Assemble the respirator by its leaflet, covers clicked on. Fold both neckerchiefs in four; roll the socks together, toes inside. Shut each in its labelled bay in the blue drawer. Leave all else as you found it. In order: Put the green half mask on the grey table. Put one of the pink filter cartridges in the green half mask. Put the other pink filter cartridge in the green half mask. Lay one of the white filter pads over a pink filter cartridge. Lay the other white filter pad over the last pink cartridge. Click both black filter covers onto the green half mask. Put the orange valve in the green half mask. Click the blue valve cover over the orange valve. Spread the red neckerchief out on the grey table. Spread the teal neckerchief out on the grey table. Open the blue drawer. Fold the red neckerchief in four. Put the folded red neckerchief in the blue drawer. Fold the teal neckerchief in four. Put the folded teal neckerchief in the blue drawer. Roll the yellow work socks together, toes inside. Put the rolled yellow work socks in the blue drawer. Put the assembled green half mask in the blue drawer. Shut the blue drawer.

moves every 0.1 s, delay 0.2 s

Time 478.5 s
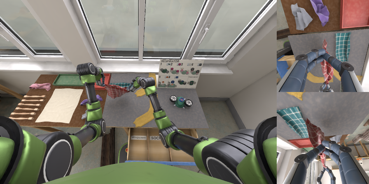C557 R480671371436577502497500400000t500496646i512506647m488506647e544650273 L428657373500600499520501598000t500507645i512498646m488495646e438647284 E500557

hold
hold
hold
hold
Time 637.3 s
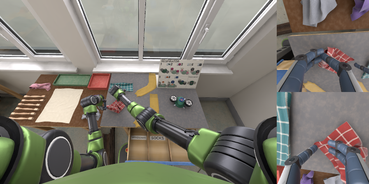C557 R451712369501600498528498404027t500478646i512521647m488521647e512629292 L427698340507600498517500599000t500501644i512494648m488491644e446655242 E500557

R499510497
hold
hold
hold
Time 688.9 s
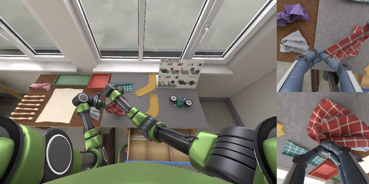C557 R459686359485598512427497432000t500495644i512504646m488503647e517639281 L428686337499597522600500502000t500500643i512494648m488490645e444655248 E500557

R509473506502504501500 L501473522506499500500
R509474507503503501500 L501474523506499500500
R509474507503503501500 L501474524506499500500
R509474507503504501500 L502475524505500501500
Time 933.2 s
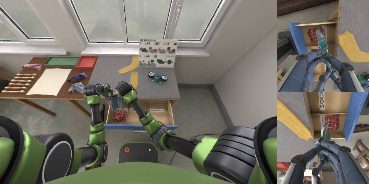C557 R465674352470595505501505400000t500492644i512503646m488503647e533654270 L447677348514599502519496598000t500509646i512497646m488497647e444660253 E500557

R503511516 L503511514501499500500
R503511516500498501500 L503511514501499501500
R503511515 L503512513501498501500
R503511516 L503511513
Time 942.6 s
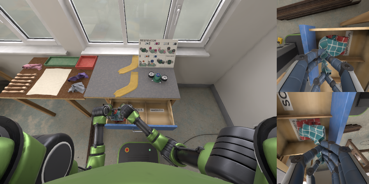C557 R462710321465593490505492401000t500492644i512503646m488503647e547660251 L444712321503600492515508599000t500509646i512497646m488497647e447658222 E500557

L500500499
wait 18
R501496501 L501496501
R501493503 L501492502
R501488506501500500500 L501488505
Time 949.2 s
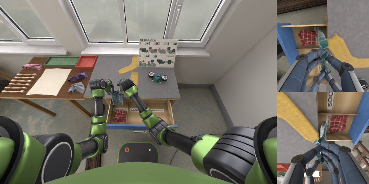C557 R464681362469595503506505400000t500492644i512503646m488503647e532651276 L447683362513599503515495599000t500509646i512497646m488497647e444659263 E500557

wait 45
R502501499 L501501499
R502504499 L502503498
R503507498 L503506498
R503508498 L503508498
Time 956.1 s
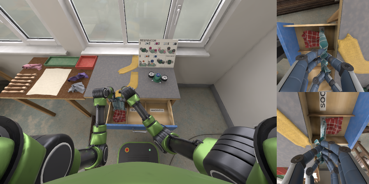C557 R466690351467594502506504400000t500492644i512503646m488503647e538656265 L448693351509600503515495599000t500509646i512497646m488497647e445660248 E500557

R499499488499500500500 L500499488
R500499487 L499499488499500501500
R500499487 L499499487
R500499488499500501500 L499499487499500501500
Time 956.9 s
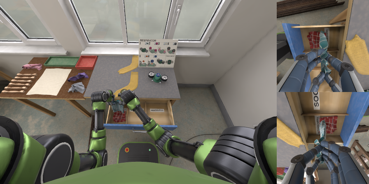C557 R465690343466594500505502400000t500492644i512503646m488503647e540657261 L447692343507600502515497599000t500509646i512497646m488497647e445660242 E500557

R500499488 L499499488
R499499488499500501500 L500499488
R499499488 L500500488
R499499488499500501500 L499500488499500501500
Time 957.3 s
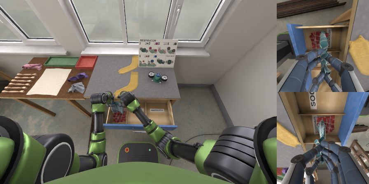C557 R464690339466594500505502400000t500492644i512503646m488503647e541658259 L447692340507600501515498599000t500509646i512497646m488497647e446660238 E500557

R500499488 L499499489
R500499490 L500499489
R500499492 L500499491
R500499494 L500499493
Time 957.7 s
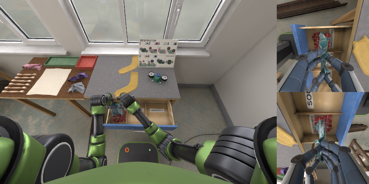C557 R464690336465594499505501400000t500492644i512503646m488503647e542658257 L446692336506600500515499599000t500509646i512497646m488497647e446660235 E500557

hold
hold
hold
hold
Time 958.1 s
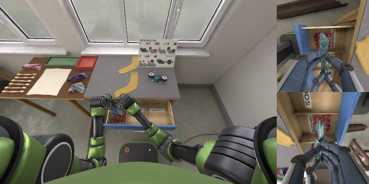C557 R464690334465593499505501400000t500492644i512503646m488503647e543659257 L446692334506600500515499599000t500509646i512497646m488497647e446660234 E500557

hold
hold
hold
hold
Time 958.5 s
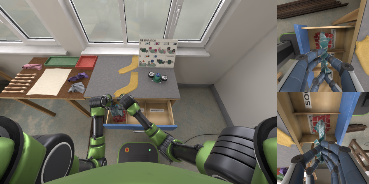C557 R464690334465594499505501400000t500492644i512503646m488503647e543659257 L446692334506600500515499599000t500509646i512497646m488497647e446660234 E500557

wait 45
R500498500 L501498501
R500497502 L501497503
R500495505 L500495505
R501494507 L500494507
R501493508 L500493509
R500492509 L500493509
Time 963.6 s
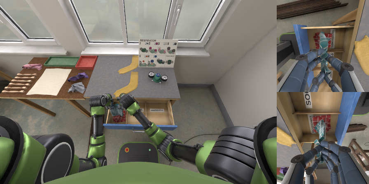C557 R463689335465594499505500400000t500492644i512503646m488503647e542658258 L446691336506600500515499599000t500509646i512497646m488497647e446660236 E500557

R500492509 L500493509
R500492509 L500492509
R500492509501499501500 L500492509501500500500
R500492509 L501492509
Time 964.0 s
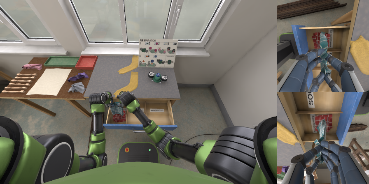C557 R463686339465593499505500400000t500492644i512503646m488503647e540658260 L446689339506600500515499599000t500509646i512497646m488497647e446660240 E500557

R501494509 L501493510
R501495510 L501494510
R502497511501500499500 L501497511
R501498511 L501498511501500499500
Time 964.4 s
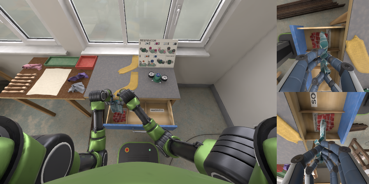C557 R463684342464593499506501400000t500492644i512503646m488503647e539657262 L446687343506600500515499599000t500509646i512497646m488497647e445660244 E500557

R501499511501500499500 L502499511
R502499511501500499500 L502500511501500499500
R502499511 L502499511501500499500
R502499511501500499500 L502500512
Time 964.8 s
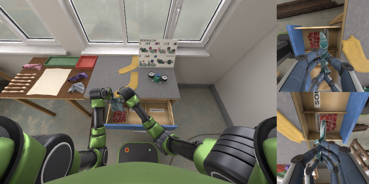C557 R464684346465594500506502400000t500492644i512503646m488503647e538656265 L446686347507600501515498599000t500509646i512497646m488497647e445660247 E500557

R502500511501500499500 L501500511501500499500
R502500511501501499500 L501500512501500499500
R502499511501501499500 L501499511501500499500
R501499511501500499500 L502499511501500499500
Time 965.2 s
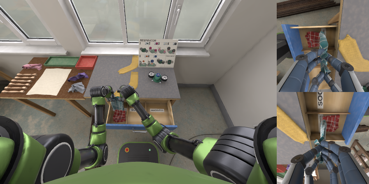C557 R464684350466594501506503400000t500492644i512503646m488503647e536655267 L447687351508600502515497599000t500509646i512497646m488497647e445660251 E500557

R501500511501500499500 L502499511501500499500
R502500511501500499500 L502500511501500498500
R502500512502500499500 L502500511
R502499512 L502500511
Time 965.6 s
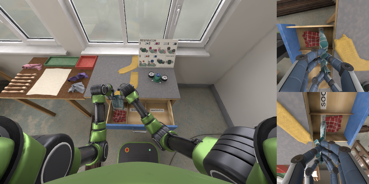C557 R465684354467595501506504400000t500492644i512503646m488503647e535654270 L447687355510600503515496599000t500509646i512497646m488497647e445660254 E500557

R502501511501500499500 L502501511
R502504509 L502503510
R502506508 L502506508
R502506507 L502507507
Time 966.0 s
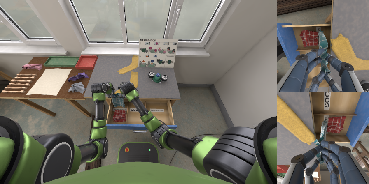C557 R465685358469595502506505400000t500492644i512503646m488503647e534653272 L448687359510599503515496599000t500509646i512497646m488497647e444659258 E500557

R502505505
L501502502
hold
hold
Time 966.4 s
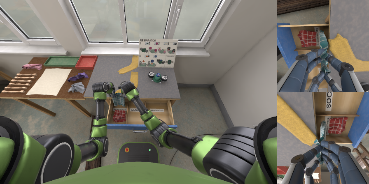C557 R466687361469595502506505400000t500492644i512503646m488503647e534653273 L448689361510599503515496599000t500509646i512497646m488497647e444659259 E500557

hold
hold
hold
R501502500 L502503500
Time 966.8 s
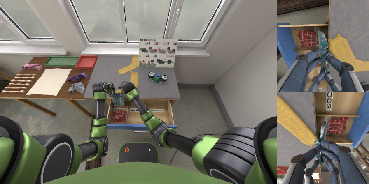C557 R466687361469595503506505400000t500492644i512503646m488503647e534653273 L448690361510599503515495599000t500509646i512497646m488497647e444659259 E500557

R502506501 L502506502
R502509501 L502509501
R502511500 L502511500
R502511499 L502511499
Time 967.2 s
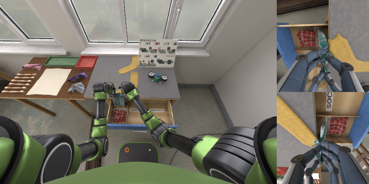C557 R466689361469595502506505400000t500492644i512503646m488503647e534653273 L448691362510599503515495599000t500509646i512497646m488497647e444659259 E500557

R502511498 L502511498
R501509495 L501509494
R501506491500500501500 L501506491
R500505488 L500505489
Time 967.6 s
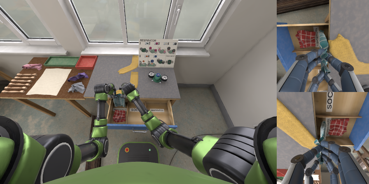C557 R466693361469595503506505400000t500492644i512503646m488503647e535653272 L449695361510599503515496599000t500509646i512497646m488497647e445659258 E500557

R500504488 L500504488501500501500
R500504488500500501500 L500504488
R500503488 L500503488500500501500
R500503487500500501500 L500503488
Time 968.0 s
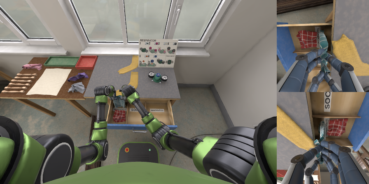C557 R466695357468595502506505400000t500492644i512503646m488503647e536655269 L448697358510599504515495599000t500509646i512497646m488497647e445660254 E500557

R500501487 L500501487499500501500
R500500487499500501500 L499501487
R500500487 L499500487499500501500
R500500487499500501500 L499500487499500501500
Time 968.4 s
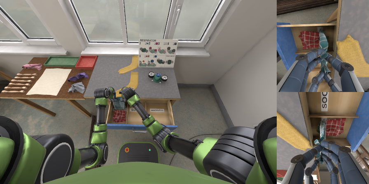C557 R466695353467594502506504400000t500492644i512503646m488503647e538656266 L448698354509600503515496599000t500509646i512497646m488497647e445660250 E500557

R499500487499500501500 L500500487
R499500487 L500500487499500501500
R499500487498500501500 L500500487499500501500
R500500487 L499500487499500501500
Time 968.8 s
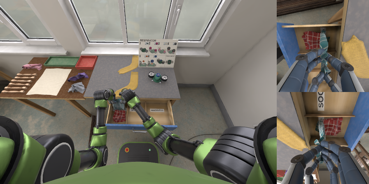C557 R465696349466594501506503400000t500492644i512503646m488503647e539657264 L448698349508600502515497599000t500509646i512497646m488497647e445660246 E500557

R500500487 L499500487499500501500
R500500487499500501500 L499500487499500501500
R499500487 L500500487499500501500
R499500487 L500500487499500501500
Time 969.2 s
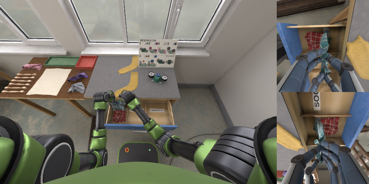C557 R465696345465594500506502400000t500492644i512503646m488503647e540657262 L447698345507600501515498599000t500509646i512497646m488497647e445660243 E500557

R499500487499499501500 L500500487499500501500
R500500488 L499499488
R500500489499500501500 L500500489499500501500
R500500491499500500500 L500500491
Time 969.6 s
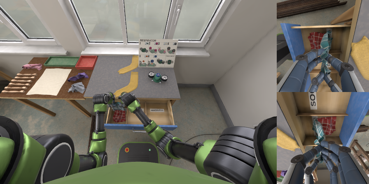C557 R464696341464593499506501400000t500492644i512503646m488503647e541658260 L447699341506600500515499599000t500509646i512497646m488497647e446660240 E500557

R500500493499500500500 L500500493
hold
hold
hold
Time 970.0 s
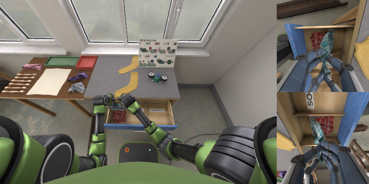C557 R464696338464593498506500400000t500492644i512503646m488503647e542658259 L447699339505600499515500599000t500509646i512497646m488497647e446660238 E500557

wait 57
R501501497 L500500497
R500502495 L500502495
R500504493499500500500 L500504492499500501500
R499504491 L500505491
R499506490 L499506490
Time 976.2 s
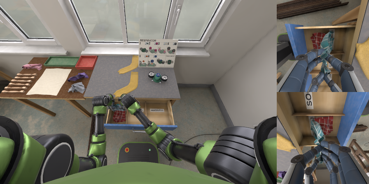C557 R464697337464593497506499400000t500492644i512503646m488503647e542658258 L446700338505600499515500599000t500509646i512497646m488497647e446660236 E500557

R499506490499501500500 L499506489499500500500
R499507489 L499506489499500500500
R500507489498500500500 L499506489498500500500
R500507489 L499506489
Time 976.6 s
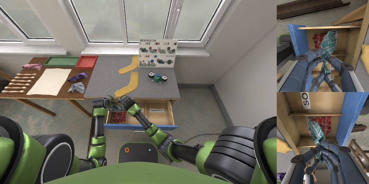C557 R463699334464593496505498400000t500492644i512503646m488503647e543659256 L446702335505600497515502599000t500509646i512497646m488497647e446660233 E500557

R499507490498500500500 L499507489
R499508490 L499507490499500501500
R499508490 L499508491498500501500
R500509491499500500500 L499508491
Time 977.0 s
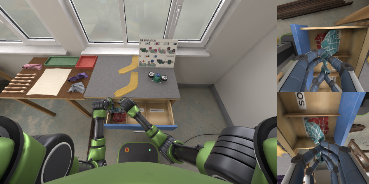C557 R463702331464593494505496400000t500492644i512503646m488503647e544659255 L445704331505600496515503599000t500509646i512497646m488497647e446659231 E500557

R500509491498500500500 L499509491498500500500
R500509491 L499508491
R499509491498500500500 L499508491499500500500
R499509491 L499508491499500500500
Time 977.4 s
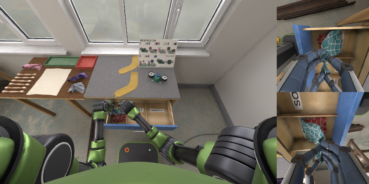C557 R463705328464593493505494400000t500492644i512503646m488503647e545659254 L445707328504600493515506599000t500509646i512497646m488497647e446659229 E500557

R499509491498500500500 L500509491498500501500
R500509491 L500509491
R500509491498500500500 L500509491498500500500
R500509492 L499509492498500500500
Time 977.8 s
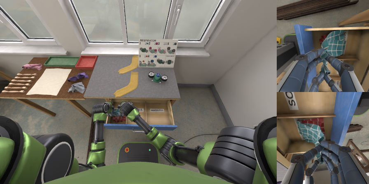C557 R462709325464593491505492400000t500492644i512503646m488503647e545659253 L445710326504600492515508599000t500509646i512497646m488497647e447659227 E500557

R500510493498500500500 L499509493
R500511494 L499510494498500501500
R500511495498500500500 L500510495
R500510495 L500510495498500500500
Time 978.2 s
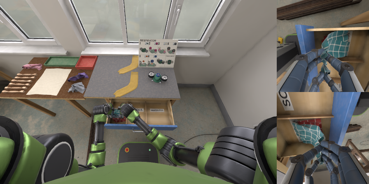C557 R462713323465593489505490401000t500492644i512503646m488503647e546660253 L444714323503599489515510598000t500509646i512497646m488497647e447659226 E500557

R500508496499500500500 L500509495
R500507496499500500500 L500507496499500500500
R500505497 L500505497
R500503497
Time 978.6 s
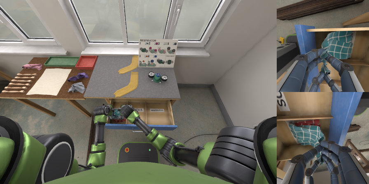C557 R462715322465593487505489401000t500492644i512503646m488503647e546660252 L444717322504599488515512598000t500509646i512497646m488497647e447658225 E500557

hold
hold
hold
hold
hold
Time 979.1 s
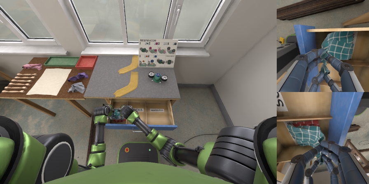C557 R462716321465593487505488401000t500492644i512503646m488503647e546660252 L444718322503599488515512598000t500509646i512497646m488497647e447658225 E500557

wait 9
R501501501 L501501501
R501502504 L501502503
R502503506 L502503506500500501500
R502503508 L502504508
R502504508501500501500 L503504509500500501500
R502504509 L502505509500500501500
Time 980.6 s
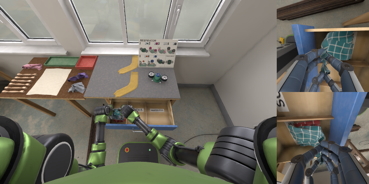C557 R462717323465593487505488401000t500492644i512503646m488503647e545659253 L444719323503599487515512598000t500509646i512497646m488497647e447659227 E500557

R503504509 L503505509
R503504509501501501500 L503506510500500501500
R503505509 L503506510
R503505509501501501500 L503506510500500501500
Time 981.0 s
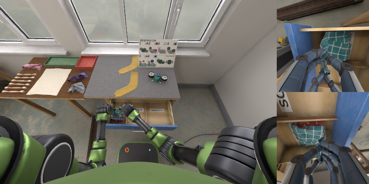C557 R463719326464592488505489401000t500492644i512503646m488503647e545659254 L445721327502599487515512598000t500509646i512497646m488497647e446659230 E500557

R503505510 L502506510
R503505510501501501500 L502505510500500501500
R502504510 L503506510
R502504510 L503506509499500501500
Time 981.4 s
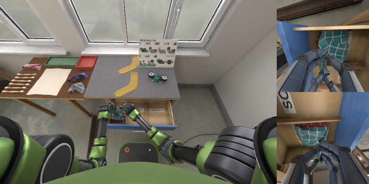C557 R464721330463592489505490401000t500492644i512503646m488503647e544659256 L446723330501599487515513598000t500509646i512497646m488497647e446660234 E500557

R503504509501501500500 L503506510
R503505509 L503506510
R503505509501502501500 L503506509
R503505509 L503505509
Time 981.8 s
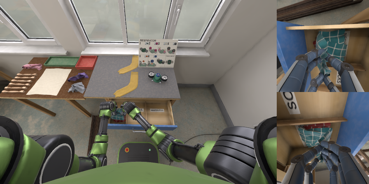C557 R464723333462592490504490401000t500492644i512503646m488503647e543659257 L447726334500599486515514598000t500509646i512497646m488497647e445660238 E500557

R503505509 L502506509500500501500
R502506509 L502507509
R502506508 L502508508499501501500
R503507507501501500500 L503509507
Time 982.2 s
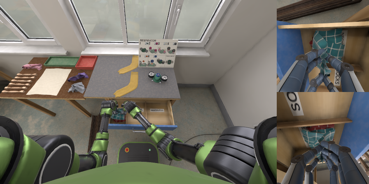C557 R465725337461592491502491400000t500492644i512503646m488503647e542658259 L447728337500599486515514598000t500509646i512497646m488497647e445660242 E500557

R503508507501501501500 L503510507499500501500
R503508506 L503509507
R503508506 L503509507499500501500
R502508507501501501500 L502509506
